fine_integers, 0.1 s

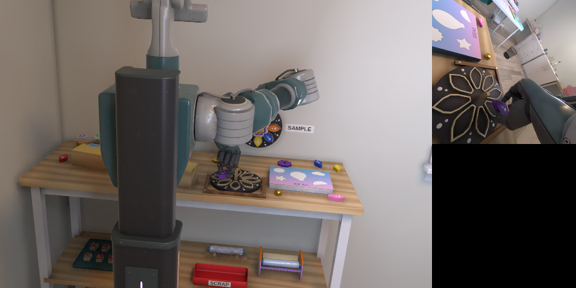R 401 -144 53, -16 15 -98, -71 -70 1, 12, tips 14 28 125, 15 66 126, 6 44 67, -10 42 60, -21 40 54. Base. Camera -934 -203 639, 94 7 -34, 9 -99 5
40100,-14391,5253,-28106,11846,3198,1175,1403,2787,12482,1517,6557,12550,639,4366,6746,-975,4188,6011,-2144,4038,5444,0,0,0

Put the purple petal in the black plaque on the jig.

40156,-14465,5100,-27935,12040,2992,0,1386,3198,12413,1544,6146,12461,633,4403,6734,-985,4154,5941,-2129,4020,5431,0,-2,5
